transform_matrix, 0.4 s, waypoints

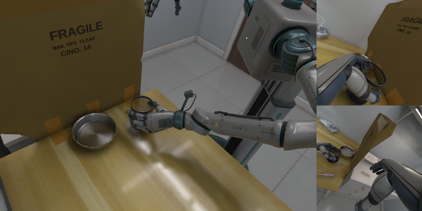R 499 0 335, 0 0 -100, 90 43 0, 93, tips 15 -10 122, 21 103 119, 4 105 123, -13 105 119, -28 101 98. L 553 273 101, 59 -73 -33, -78 -63 0, 74, tips 15 -2 122, 21 -94 122, 4 -89 123, -13 -89 119, -28 -86 105. Camera 543 784 641, -7 -70 -71, -99 -1 11
right matrix: -0.432 0.902 0.000 0.499 0.902 0.432 0.000 0.000 0.000 0.000 -1.000 0.335; gripper: 0.093; thumb: 0.015 -0.010 0.122; index: 0.021 0.103 0.119; middle: 0.004 0.105 0.123; ring: -0.013 0.105 0.119; little: -0.028 0.101 0.098
left matrix: 0.210 -0.776 0.594 0.553 -0.256 -0.630 -0.733 0.273 0.943 0.002 -0.331 0.101; gripper: 0.074; thumb: 0.015 -0.002 0.122; index: 0.021 -0.094 0.122; middle: 0.004 -0.089 0.123; ring: -0.013 -0.089 0.119; little: -0.028 -0.086 0.105

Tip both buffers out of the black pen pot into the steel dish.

left matrix: 0.181 -0.759 0.626 0.617 -0.394 -0.639 -0.661 0.330 0.901 -0.127 -0.415 0.142; gripper: 0.059; thumb: 0.016 -0.028 0.119; index: 0.021 -0.084 0.123; middle: 0.004 -0.079 0.122; ring: -0.012 -0.086 0.119
